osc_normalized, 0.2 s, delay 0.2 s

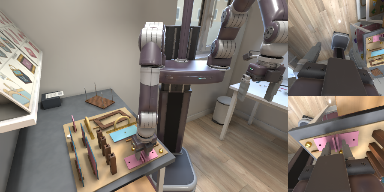R 440 -255 42, -17 -8 -98, 47 -88 -1, 38. L 427 165 324, 0 0 -100, 0 -100 0, 94. Base. Camera 923 -259 578, -89 2 -45, 1 100 1

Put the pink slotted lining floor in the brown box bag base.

[-0.003, 0.000, -0.004, 0.000, 0.000, 0.000, 0.19, 0.000, 0.000, 0.000, 0.000, 0.000, 0.000, -1.00, 0.000, 0.000, 0.000]
